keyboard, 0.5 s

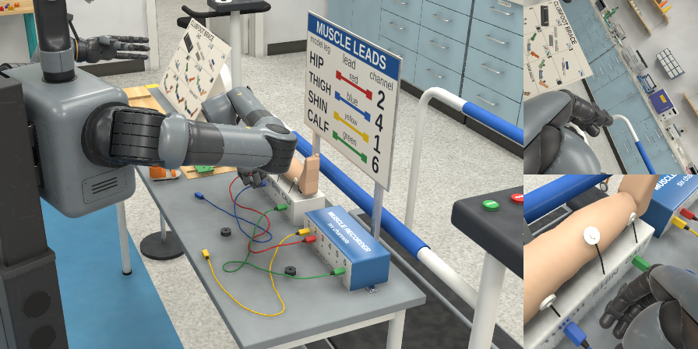R -25 856 1671, 2 85 52, 62 39 -67, 24, tips 16 27 123, 25 67 124, 6 67 125, -13 40 67. L -334 551 1833, 98 2 -19, -18 -21 -96, 96, tips 17 13 122, 29 -106 123, 6 -107 125, -18 -107 121. Base. Camera 941, 0 46 89, 100 0 0

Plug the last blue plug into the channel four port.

R> a31 r6 s3 i1 q17 l8 z5 thumb 0 -2 0 index 0 2 0 middle 0 3 0
